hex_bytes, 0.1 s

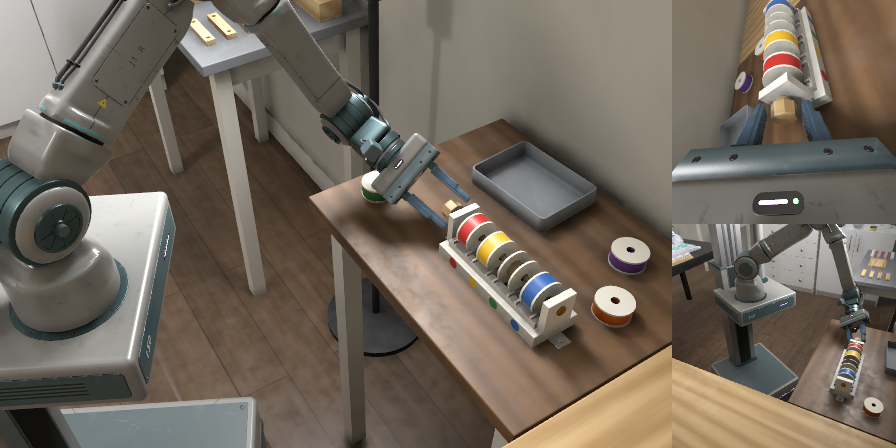R 149 753 833, 72 41 -56, -67 64 -39, 43. Camera 1591, -3 68 73, 100 4 0

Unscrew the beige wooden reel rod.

7FB7FE7FD9148009A69BA
